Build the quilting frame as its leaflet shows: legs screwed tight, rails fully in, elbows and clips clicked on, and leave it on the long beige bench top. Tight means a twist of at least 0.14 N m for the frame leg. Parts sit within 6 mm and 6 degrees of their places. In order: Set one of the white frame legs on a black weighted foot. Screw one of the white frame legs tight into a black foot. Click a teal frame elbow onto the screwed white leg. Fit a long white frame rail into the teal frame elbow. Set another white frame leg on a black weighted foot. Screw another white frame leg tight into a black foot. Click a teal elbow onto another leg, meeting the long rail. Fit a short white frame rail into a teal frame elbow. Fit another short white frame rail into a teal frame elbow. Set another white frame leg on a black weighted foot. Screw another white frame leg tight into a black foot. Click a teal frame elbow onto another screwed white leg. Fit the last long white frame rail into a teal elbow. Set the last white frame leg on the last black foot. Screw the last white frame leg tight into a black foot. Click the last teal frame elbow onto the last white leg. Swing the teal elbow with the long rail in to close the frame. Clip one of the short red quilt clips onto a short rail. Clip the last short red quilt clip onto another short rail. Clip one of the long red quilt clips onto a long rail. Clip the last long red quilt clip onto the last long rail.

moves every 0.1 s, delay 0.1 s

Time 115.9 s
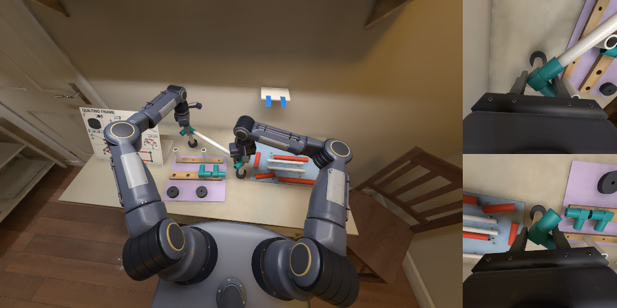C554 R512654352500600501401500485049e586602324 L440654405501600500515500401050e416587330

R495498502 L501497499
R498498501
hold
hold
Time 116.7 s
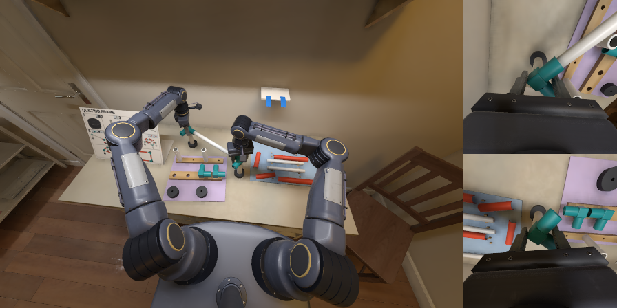C554 R511655353500600500401501485049e584602325 L440656405500600500515500401050e416588330

R501502498 L502502498
R501502498 L502501498
L501500498
hold
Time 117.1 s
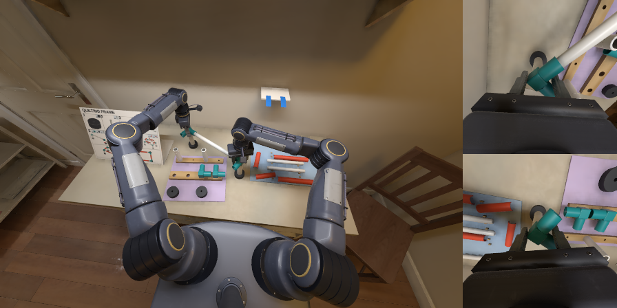C554 R511657353500600501401500485049e584603325 L440658405501600500515500401050e416589331

hold
hold
R500499499500500501515
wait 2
R501499499
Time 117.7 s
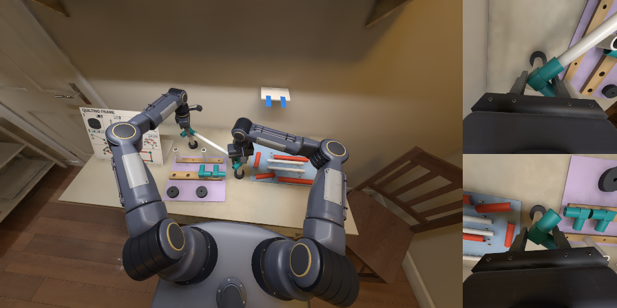C554 R511657353499600500401499485057e584603325 L440658405501600500515500401050e415589331

hold
hold
R501494499
R501485499e499495500
R502477498500501500500e498491500
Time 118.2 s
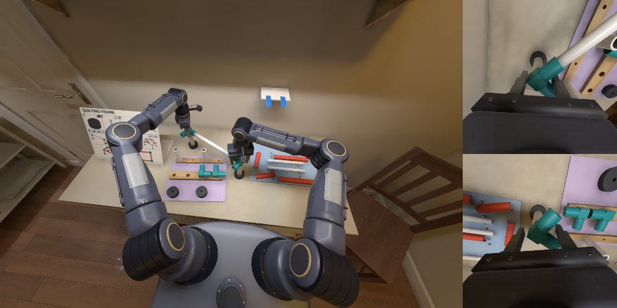C554 R511656353499600500401499485064e584602325 L440658405501600500515500401050e416589331

R504472498500502500500e499487499
R512475499499506500497e506487496
R523485500498513500497
R531493501498518500500
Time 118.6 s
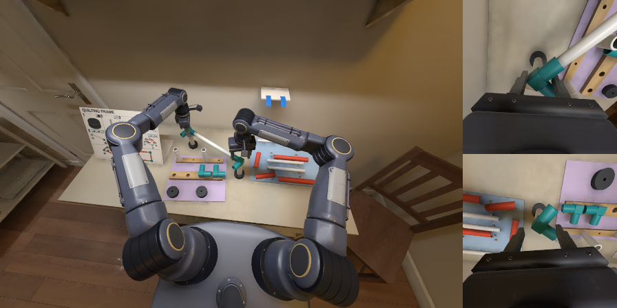C554 R513646353500600500401500489064e585597324 L440658405501600500515500401050e416589331

R533497501498519501500
R532499500497518501497
R533500501497519501500
R533500501497520501500
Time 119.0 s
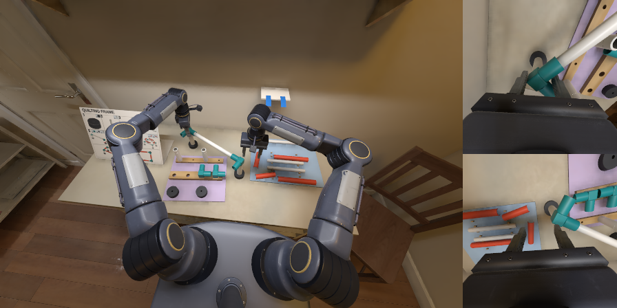C554 R526644354498600497401499516058e595595318 L440658405501600500515500401050e416589331

R533499501498519502500
R532499501498518502496e522502484
R533499501498519502500e521504484
R532500501498519501500e518502485
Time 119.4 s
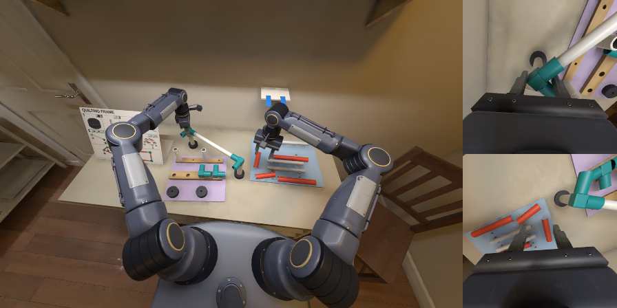C554 R540644355494600494410497544054e606595311 L440658405501600500515500401050e415589331

R533499502497519501500e517500484
R532499502497519502495e516500484
R531499501498519502500e515502485
R531500501498519501500
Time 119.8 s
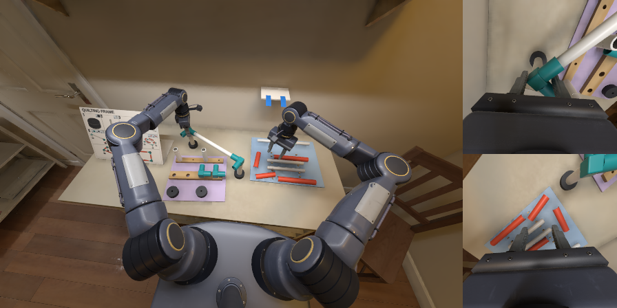C554 R554644356489599492426497568049e614595304 L440657405501600500515500401050e415589331

R532500501498519501500
R530502501498519502496
R527506501498518502500
R524510501498518502500e510509488
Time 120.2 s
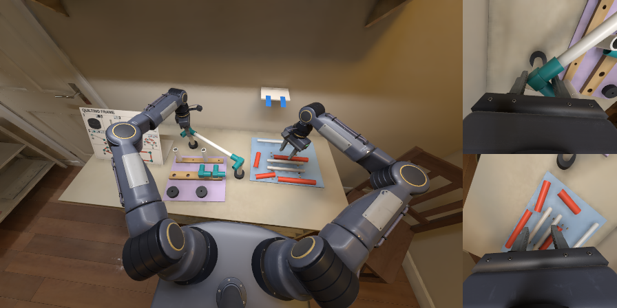C554 R567645357485599493449498586045e620595296 L440658405501600500515500401050e415589331

R522514501498519502500e510512488
R518518501499519502496e509513489
R516523502500519502500
R514526501500519503500
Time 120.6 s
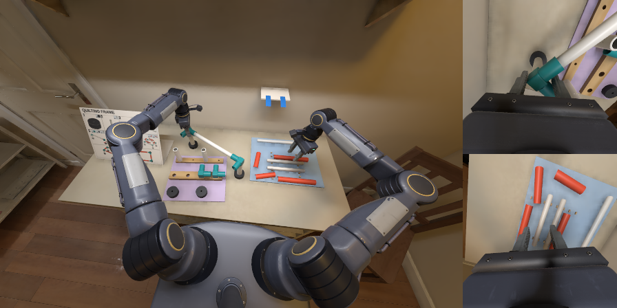C554 R576651358480598495475499597041e624599291 L440658405501600500515500401050e415589331

R512528501500519503500
R509528501500517502497
R506529501500514502500e504518495
R502526500500509502500e501519498 Le502501501
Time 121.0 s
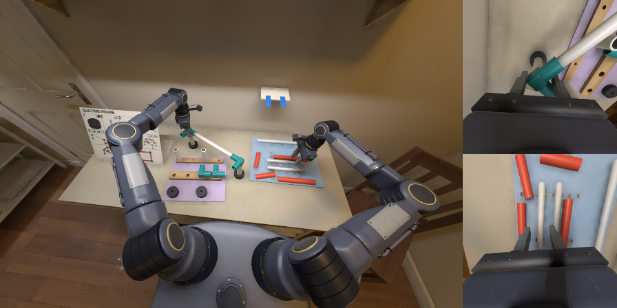C554 R581663359476597501502499600038e627605286 L440658405501600500515500401050e415589331

R499521500500504501500e499513502
R497512500e498508503
R498505499
hold
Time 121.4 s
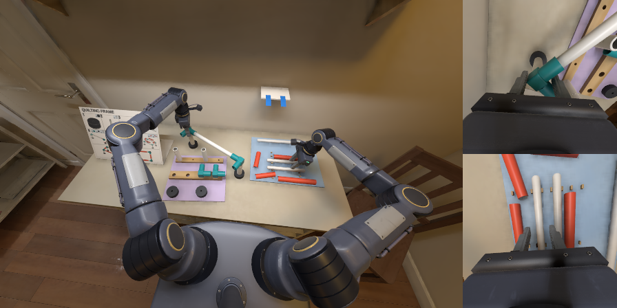C554 R581672359474596503510500599038e628610286 L440657405501600500515500401050e415589331

hold
hold
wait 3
R499499499
hold
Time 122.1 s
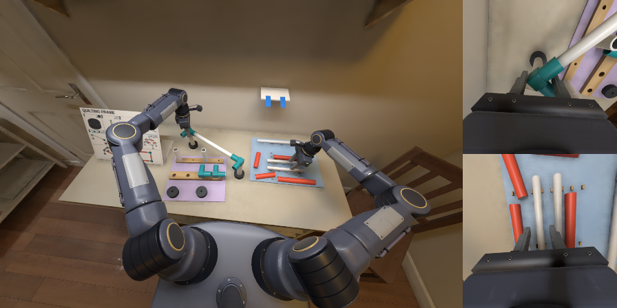C554 R581673359474597503510500599038e628611285 L440658405501600500515500401050e415589331

hold
hold
R497507499500501500500
R494516498
R492522498
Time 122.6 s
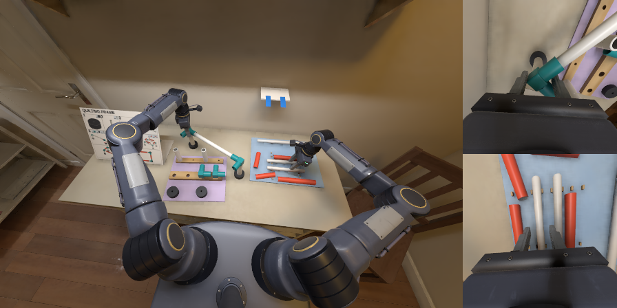C554 R581674359474597503511500599038e628612286 L440658405501600500515500401050e415589331

R493524499e496516505
R494521500e496514505
R495516500e496511505
R497508499500500499500
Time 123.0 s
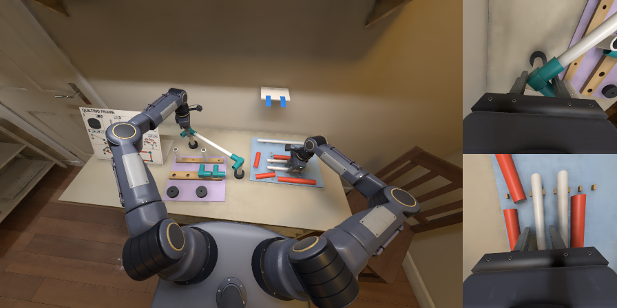C554 R578684359474597503511500599038e627617287 L440658405501600500515500401050e415589331

R499503499
hold
R501499499500500500461
hold
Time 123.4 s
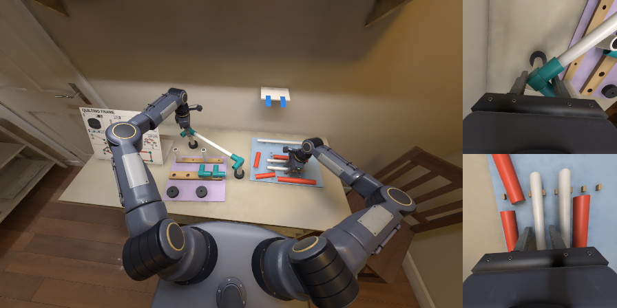C554 R577686359475597503511500599038e626618288 L440658405501600500515500401050e415589331

R500499499
hold
hold
hold
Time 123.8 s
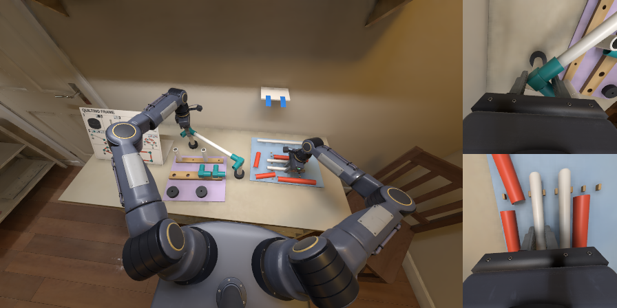C554 R577686359475597503511500599020e626618288 L440658405501600500515500401050e415589331

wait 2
R500491499
R499481498
R496475495500499500500
R491475490500497500500e502490498
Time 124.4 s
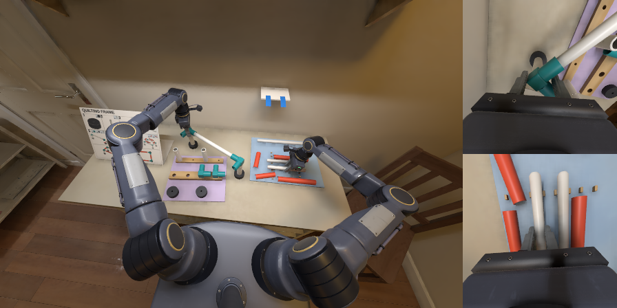C554 R577682359475597503511500599019e626615288 L440658405501600500515500401050e415589331

R481480480500492500500e502495497
R472487470500489501500
R466490464500487501500
R463491461500486500500
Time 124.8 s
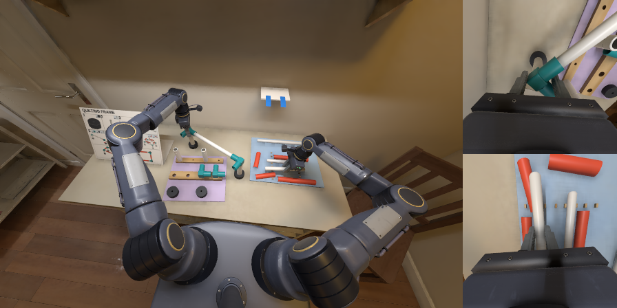C554 R570674352475597500501500600019e628612286 L440658405501600500515500401050e415589331

R463491462499485500500e497495506
R463490464499485500500e495498510
R461490466500486500500e491500514
R459489467500486500500
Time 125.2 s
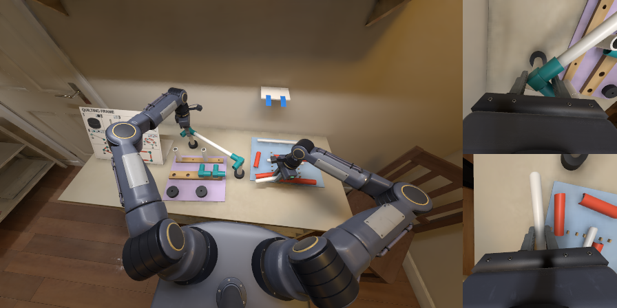C554 R554670336475597495480500598019e627608287 L440657405501600500515500401050e415589331

R457489470499486501500
R457489473499486501500e479499530
R455488475500486500500e473499534
R454487476500485500500e467498537
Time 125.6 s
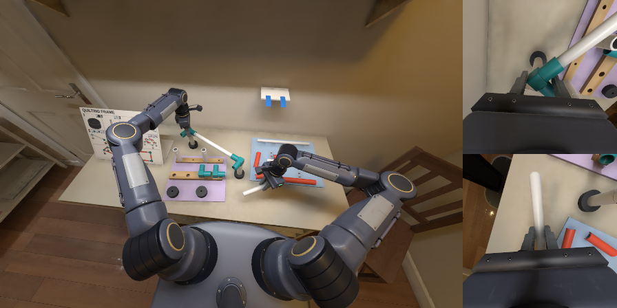C554 R536666323477597489460500592019e621607297 L440658405501600500515500401050e415589331

R453487479500485500500
R453487482500486501500
R453487488500486501500e455496533
R453487494500486500500e451497531
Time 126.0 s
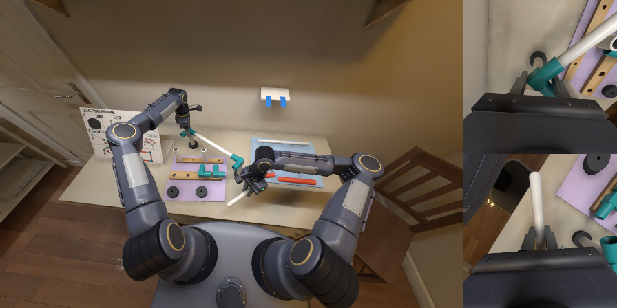C554 R515661314480597485440500580019e604605314 L440658405501600500515500401050e416589331

R451486499500486500500e447496528
R452486504500486501500e446496523
R462490506500489501500e458498515
R471493507500491501500e466499510
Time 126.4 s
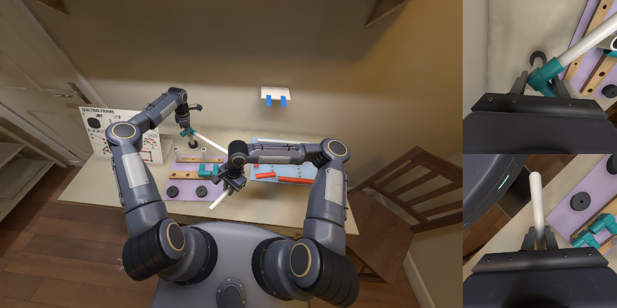C554 R494655314484597480425501566019e582602325 L440657405501600500515500401050e416589331

R487500509501494500500
R500504509
R505504506
hold
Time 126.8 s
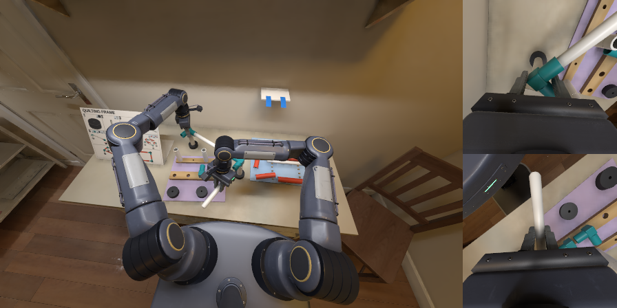C554 R487655318486597479419501559019e574603328 L440658405501600500515500401050e416589331

hold
hold
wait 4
R502500499
hold
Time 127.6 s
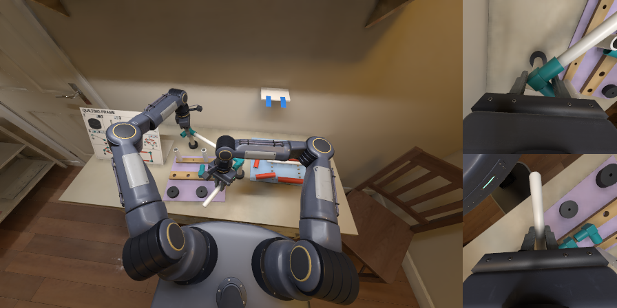C554 R488656319486597480419500559019e574603328 L440658405501600500515500401050e416589331

hold
hold
R502498503
R504497508499501501500
R506498509
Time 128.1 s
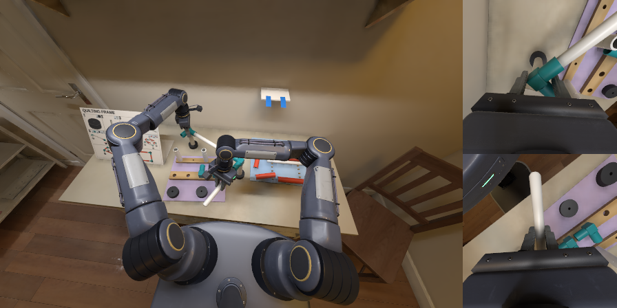C554 R488656320485597479419500559019e575603328 L440658405501600500515500401050e416589331

R507499509500501500500
R509499510
R510499511e507503498
R510499511e507504498
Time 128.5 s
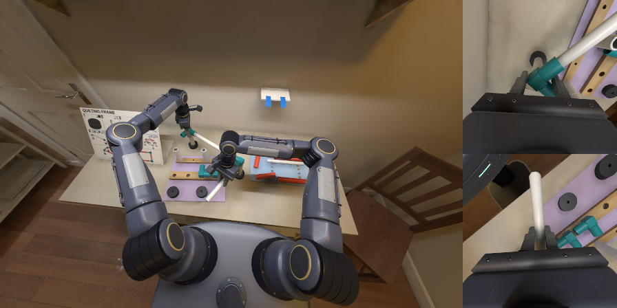C554 R491655325485597479420501560019e577603327 L440658405501600500515500401050e416589331

R509499510e507502498
R508499508e506501498
R506500505
R504499502
